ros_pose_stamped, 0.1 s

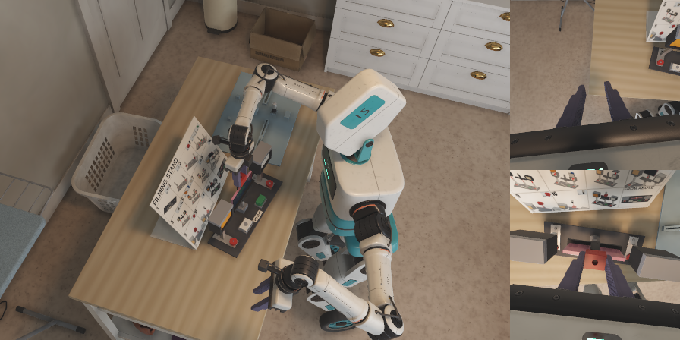R 437 -85 228, -1 0 -100, -56 -83 1, 39. L 429 428 380, 43 -8 -90, -20 -98 -1, 39. Base. Camera 507 923 1780, -7 -56 -83, -100 10 2
right_pose: {position: {x: 0.4367, y: -0.0850, z: 0.2276}, orientation: {x: 0.956, y: -0.295, z: -0.005, w: 0.001}}
right_gripper: {position: 0.0394}
left_pose: {position: {x: 0.4294, y: 0.4280, z: 0.3804}, orientation: {x: 0.970, y: -0.100, z: 0.222, w: 0.019}}
left_gripper: {position: 0.0385}
base: {forward: 0.0000, left: 0.0000, turn_left: 0.000}

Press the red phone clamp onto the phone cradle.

right_pose: {position: {x: 0.4374, y: -0.0851, z: 0.2256}, orientation: {x: 0.956, y: -0.294, z: -0.004, w: -0.001}}
right_gripper: {position: 0.0297}
left_pose: {position: {x: 0.4293, y: 0.4278, z: 0.3805}, orientation: {x: 0.970, y: -0.100, z: 0.222, w: 0.020}}
base: {forward: -0.0002, left: 0.0000, turn_left: 0.000}
